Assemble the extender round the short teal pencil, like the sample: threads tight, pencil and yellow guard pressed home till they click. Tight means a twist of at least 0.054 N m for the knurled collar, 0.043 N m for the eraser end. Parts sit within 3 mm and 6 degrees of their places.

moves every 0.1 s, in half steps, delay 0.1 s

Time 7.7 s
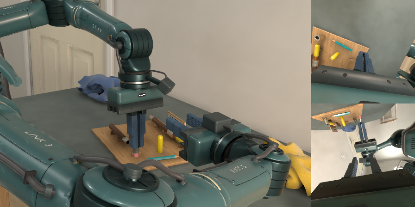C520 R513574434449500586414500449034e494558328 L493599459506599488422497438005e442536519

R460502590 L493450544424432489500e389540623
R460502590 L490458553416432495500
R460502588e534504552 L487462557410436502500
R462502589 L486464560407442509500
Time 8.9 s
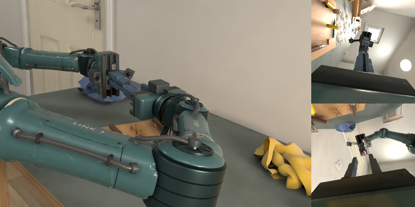C520 R491575482449500586414500449034e510566360 L485576489551501414500400499004e385576552

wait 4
L501500498
hold
hold
hold
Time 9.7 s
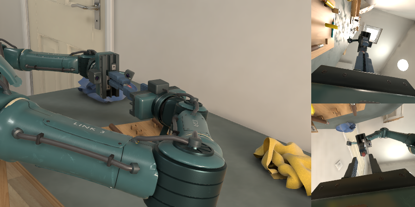C520 R491575482449500586414500449034e511566360 L485576489551500414500400500004e384577552

R497500503
R493502508500502500500
R488504517
R485504523e504502520
R484502524e506498523
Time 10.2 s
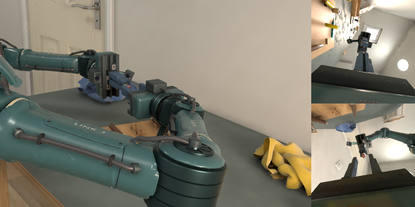C520 R489576483450500587413500450034e511566361 L485576489551500414500400500004e384577552

R486500525
R490500518
R495500511
hold
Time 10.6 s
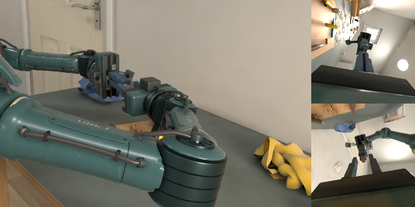C520 R486576488450500587413500450034e512567366 L485576489551500414500400500004e384577552

hold
R500500500500500500466
hold
hold
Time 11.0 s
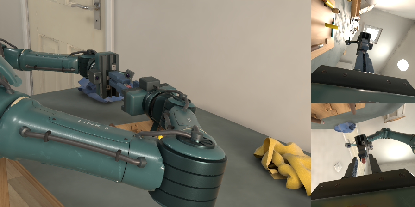C520 R486576489450500587413500450029e512567367 L485576489551500414500400500004e384577552

hold
hold
L499500498
hold
L499500498500502500500
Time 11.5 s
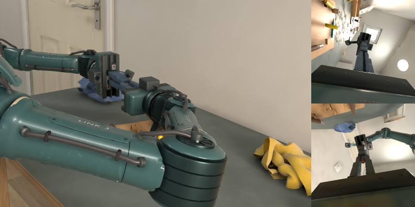C520 R486576489450500587413500450013e512567366 L486576489551500414500400500004e384577552

hold
hold
L498500499500502500524
hold
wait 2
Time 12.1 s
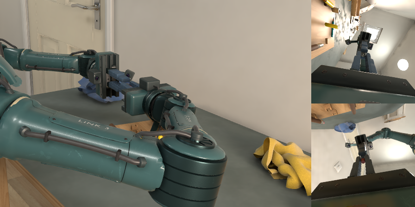C520 R486576489450500587413500450013e512567366 L485576489550500414500400500019e385577552

hold
hold
R499500498
R502500492501500498500 L496502505502500501500
R509500486500500494500 L492504512509500499500
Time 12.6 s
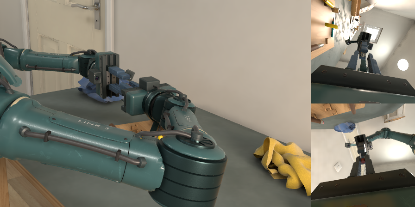C520 R486576489450500587413500450013e512567366 L485576489550500414500400500028e385577552

R511500476503498478500 L488510519528502492500
R514500469504496459500 L487518523548506486500
R514498462507494437500 L488530519571512480500
R510496459507490423500 L490542514589520477500
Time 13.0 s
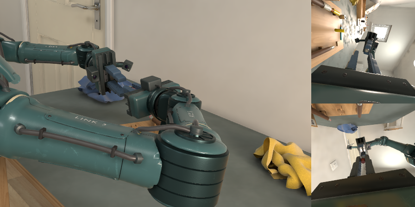C520 R489576483450509586416519449013e512563362 L483579493549518414492403475028e383572554

R507492458509482415500e494428471 L491548508597532477500e512466508
R504490459508476413500 L496550507598540480500e552444501
R502486461507472414500 L498550506596550486500e568434498
R500486460507468416500 L498546506593558491500e581438489
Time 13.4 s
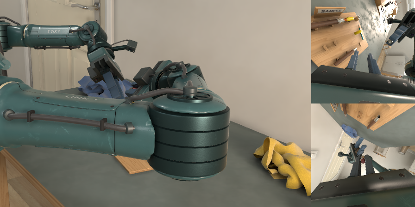C520 R490574475452534581451566443013e510549356 L481589495537565434465443425028e389562555

R500484460504462418500 L496544507587564497500
R500484460503458421500e490454493 L495542509582568504500
R501484463501456429500 L495538509574568512500
R502486467500458439500 L496532507562564515500
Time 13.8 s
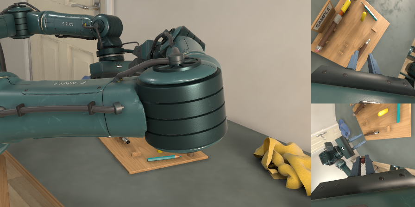C520 R490570466458558570513580441013e508540353 L480598497514595473428491431028e407551551

R501490475499468456500 L496522505544548513500
R500492485501478471500 L496512505528530511500
R499498491500488485500 L497506503515514507500
R499500498
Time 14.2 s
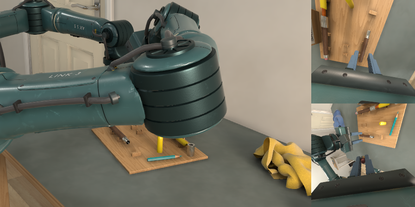C520 R490569461464570562548571448013e507535353 L479603498500600500411500455028e420546544

hold
hold
L501506498
L501514496498500499500
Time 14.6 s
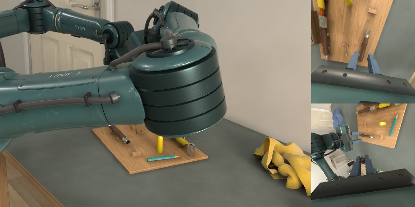C520 R490569461464570561548570448013e507535353 L479603498500600501410500455028e421545543

L501526496
L503530497
L502530499
L500524500
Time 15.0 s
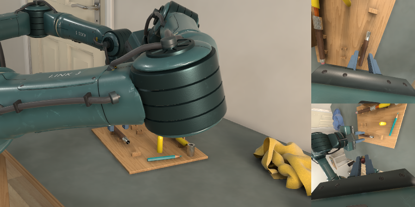C520 R490569461464570561548570448013e507535353 L480608497500600500410500456028e421548543

L500516500
L501508498498500499500
L501504498
hold
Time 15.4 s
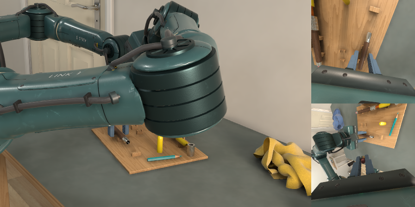C520 R490569461464570561548570448013e507535353 L480611497500600499410500456028e422550543

hold
L500500500500500500472
hold
hold
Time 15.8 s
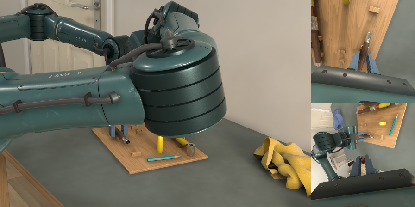C520 R490569461464570561548570448013e507535353 L480611497500600499410500456018e421550543

hold
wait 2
R496500505 L500492500
R493500510501498496500 L500482500500498500500
R485500521504494493500 L499470502498486499500
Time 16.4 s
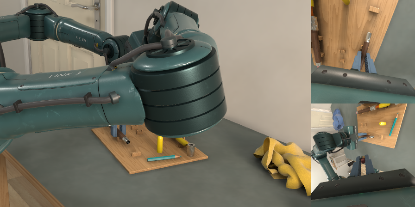C520 R489569462464570561548570448013e507535353 L480611497500600499410500456013e421550543

R479500529505490491500 L498462501492470498500
R474500536505488491500 L495458503486444498500
R474498538507488490500e507484540 L491458501480422498500
R472498537507488490500 L484462505475406499500
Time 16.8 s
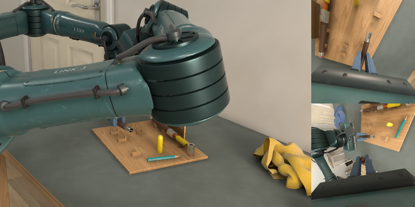C520 R485569467464571561555569453013e509534359 L479603498502600494423498437013e419547545

R471496539507488490500 L479466508472400502500
R471496539505488489500 L476472511469396505500e437496527
R473498540505488489500 L473476513467398511500e434498526
R471496539507488490500 L471478514464398516500e430500523
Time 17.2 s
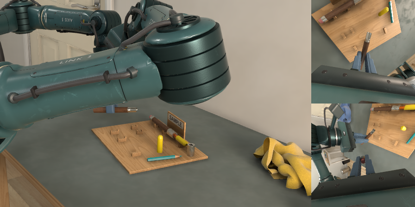C520 R479568475464571561564566462013e510531367 L475596499511597479482481403013e407547551

R471498539507488490500 L471480514461400519500
R472498537505488489500 L470482516459402523500
R473498540505488489500 L468480515458404527500
R473500540507488490500 L468482515455406530500
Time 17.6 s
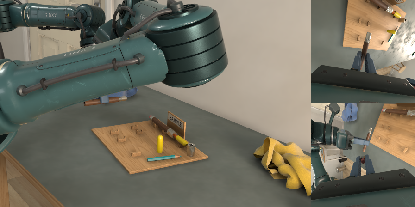C520 R473568484464571561573562471013e510529377 L469592502520591464553459426013e392547555

R471502539507488490500 L468482515452408533500
R472502537507488490500e493488544 L468482515450410539500
R474506538507488490500 L468480515450414541500
R477510535505488489500 L471480514450422541500
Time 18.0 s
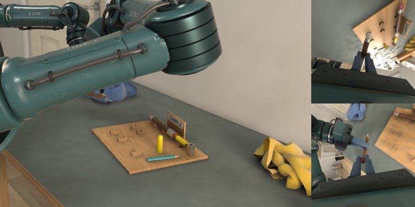C520 R467568492464571561579558480013e510527387 L462588505528582450592463492013e377549556

R480512531505490491500 L475482513455432538500
R485510523504492493500 L483486509466450529500
R491508514504496495500 L488490505477470520500
L495494503489486509500
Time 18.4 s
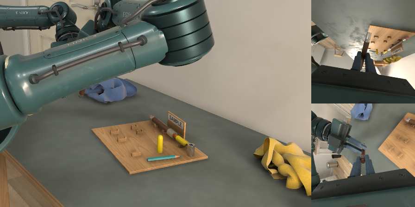C520 R463570498464571561584553489013e509527394 L457584507535572441589494545013e365550555

hold
L500500500500500500500
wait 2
R498500501
R495502503499498502500
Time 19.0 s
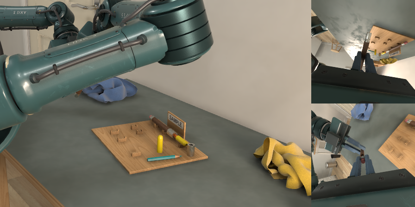C520 R463571499465571561585552490013e508527395 L457583508536571439586500551013e364551555

R494504505
R494506505
R494508506
R493508508
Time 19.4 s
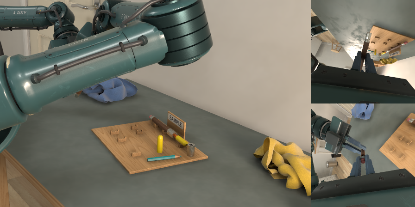C520 R462571500463570561585552490013e508528396 L457583508536571439586500551013e364551555

R496508507
R496506505
hold
hold
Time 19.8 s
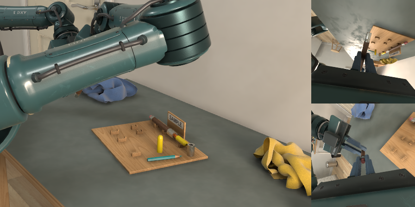C520 R461573501464571561585552490013e508528398 L456583508536571439586500551013e364551555

hold
R498500499482534530500e494482500
R498500501465570560500
R498500501456586574500e483460501
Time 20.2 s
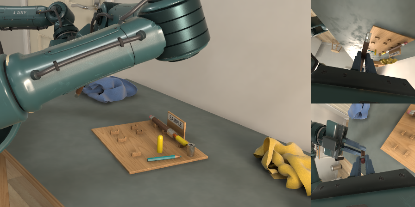C520 R461573501464571561573562472013e507526398 L457583508536571439586500551013e364550555

R498500501456586574500
R499500502456586574500e478458504
R499500502456586574500
R499500502456586574500
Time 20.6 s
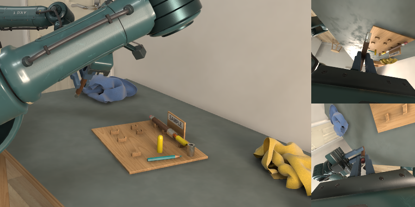C520 R461573502464570561502566425013e504518398 L456583508536571439586500551013e364551555

R499500502456586574500e469454507
R498500501456586574500
R498500501456588574500
R499500502456586574500
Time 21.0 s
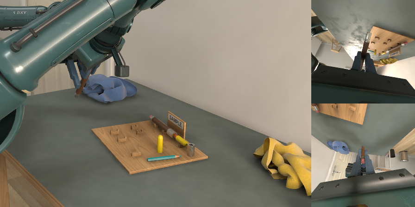C520 R461573502464570562428521434013e497509399 L456583508536571439586500551013e364551555

R500500500456586574500
R500500500454586574500
R498502499454586574500
R498502501456586574500
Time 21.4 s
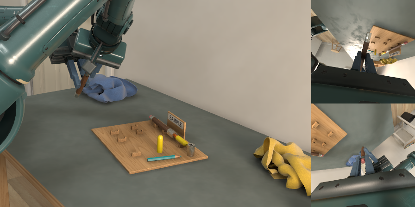C520 R461573502465571561408461492013e491502401 L457583508536571439586500551013e364551555

R498502499456586574500
R498500499456586574500
R498502499456584576500
R498502499456584576500e461476517
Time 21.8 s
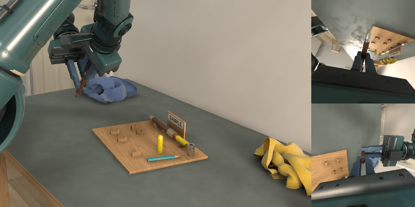C520 R461573502465571562457430556013e485496403 L456583508536571439586500551013e364551555

R498502499454586574500
R496500499454586574500
R496500501461574565514
R498500499491514516508
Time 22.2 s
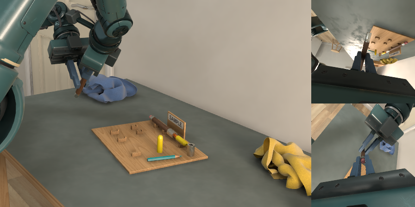C520 R461573502465571561537450578013e476491406 L456583508536571439586500551013e364551555

R498500501523452459500
R502500501540420431500
R502500501544412426500
R502500501546412426500
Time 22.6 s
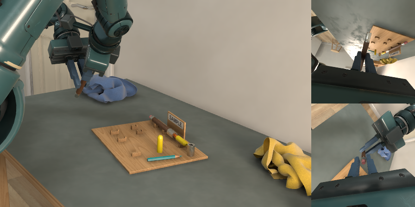C520 R461573502464571561495434575021e478493406 L457583508536571439586500551013e364551555

R502500501546414426500
R500500500546414426500
R499498502544414426500
R499498502544414426500
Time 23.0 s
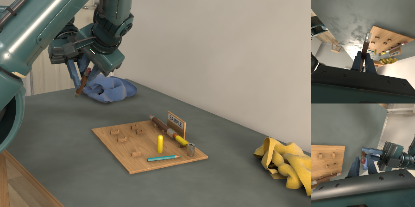C520 R461573502464571561424440525021e487498403 L457583508536571439586500551013e364551555

R500498500546414426500
R500500500546414426500
R500500500544414426500
R498500499543414427500e527532494
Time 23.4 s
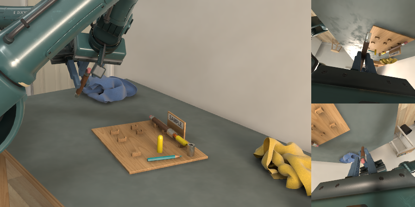C520 R461573502464570562410492457021e493504401 L457583508536571439586500551013e364551555

R500500500543414427500 Le496490499
R500502500544414426500
R501502498544414426500
R499502498544414426500
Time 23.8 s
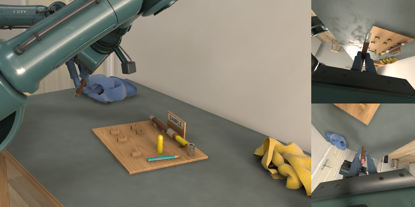C520 R461573502464570561463549422021e499511399 L457583508536571439586500551013e364549555

R500500500544414426500
R500500500544412426500e523546499
R502500501543412427500
R500500500543414427500
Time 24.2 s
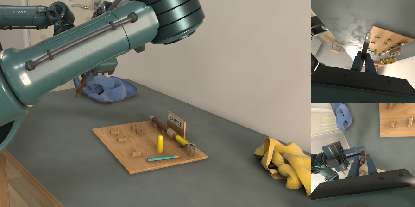C520 R461573502464570561543571444021e505520398 L457583508536571439586500551013e364549555

R500502500538426436488e513532500
R498500499509484486500
R500500500478546539500
R500498500460580569500e484460499
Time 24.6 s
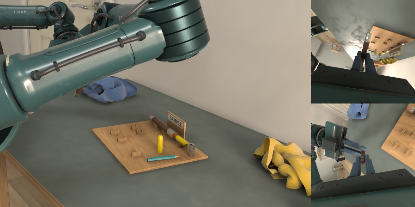C520 R461573502464570561573562471014e507527398 L457583508536571439586500551013e364549555

R500500500456586574500
R499498502454588574495
R499498502454586574500
R500498500456586574500e474456504
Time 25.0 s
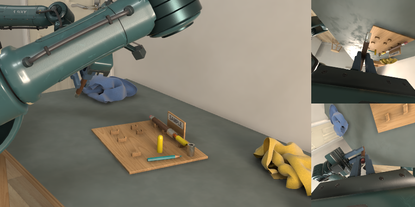C520 R461573502464571561502566425013e504518399 L457583508536571439586500551013e364549555

R500500500456588574500
R500500500456588574500
R500500500456586574500
R500500500456586574500
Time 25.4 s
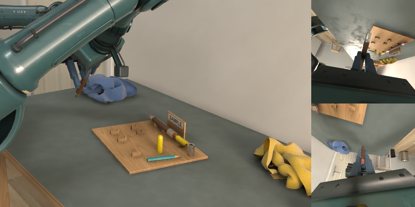C520 R461573502464570562428521434013e498509400 L457583508536571439586500551013e364549555

R500500500454586574500
R500500500454586574500
R500500500456586574500e465466510
R499500498456586574500
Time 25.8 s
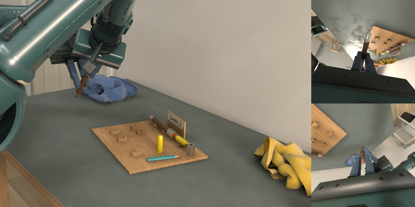C520 R461573502464570561408461492013e492503401 L457583508536571439586500551013e364549555

R499500498454586574500
R498500499454586574500
R498500499456586574500
R498500499456586574500
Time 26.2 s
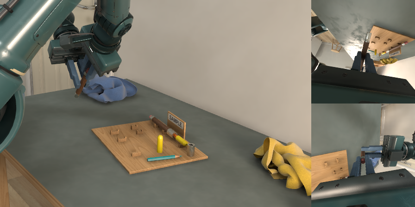C520 R461573502465571561457430557013e484496404 L456583508536571439586500551013e364549555

R499500498456584574500
R498500499456584576500
R496500499457580571500
R498500499472550544500
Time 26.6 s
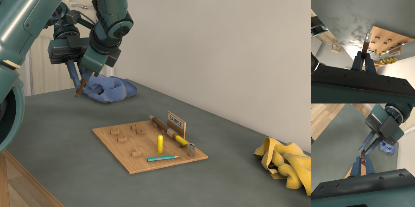C520 R461573502464571561537451579013e478492406 L456583508536571439586500551013e364549555

R498500499488518517500
R498500499499502504500
hold
hold
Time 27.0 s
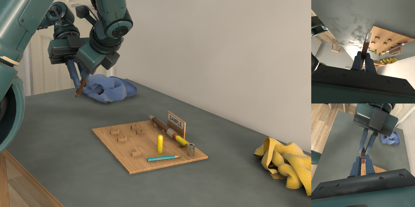C520 R461573502465571561555463575013e474491408 L456583508536571439586500551013e364549555

R498500499518464470514
R498498499535428440508
R500498500544412426500
R501498502546412426500e535520488
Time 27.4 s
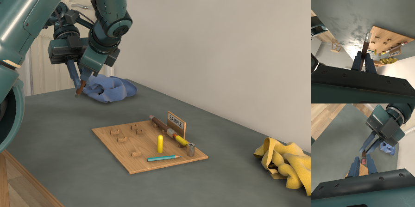C520 R461573502464571561516441579021e477492406 L457583508536571439586500551013e364549555

R501500502546412426500
R500500500546414426500
R500500500546414426500
R498498499544414426500
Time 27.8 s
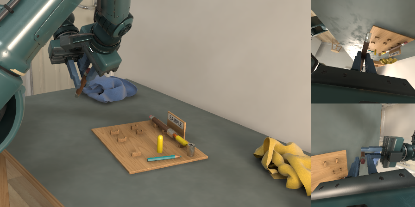C520 R461573502464570561438433541021e485497404 L457583508536571439586500551013e364549555

R500498500544414426500
R500500500544414426500
R500500500546414426500
R498500499546414426500
